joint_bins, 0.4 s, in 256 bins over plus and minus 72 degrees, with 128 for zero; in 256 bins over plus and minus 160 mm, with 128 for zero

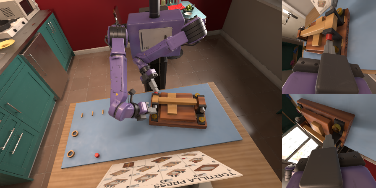R joints 117 -13 -7 61 -156 106 127, 555 -36 112, -37 68 -64, -7 -70 -71, 0. L joints 115 -12 63 112 -62 -130 141, 409 -13 102, 75 42 -51, -9 -70 -70, 0. Torso joints 766. Base. Camera 950 -41 709, -65 -8 -76, -1 100 -9

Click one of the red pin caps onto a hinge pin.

121 130 126 115 125 133 130 0 131 126 128 131 132 129 132 0 128 128 128 128
